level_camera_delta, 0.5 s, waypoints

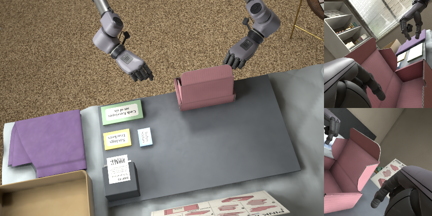R -181 1381 898, 38 88 -29, 63 -47 -61, 10, tips 15 29 125, 22 64 125, 5 43 74, -11 40 66, -27 38 59. L 143 1380 930, -32 90 -29, 67 44 60, 10, tips 15 -28 124, 22 -64 126, 5 -43 74, -11 -40 66, -27 -37 60. Base. Camera 2216, -8 87 48, 100 9 0

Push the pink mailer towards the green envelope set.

R480503487513510500512t500491500i501510501m500500500r500500499l500500500 L514500506507494508512t500509500i501490500m500500500r500500500l500500500 B500500500
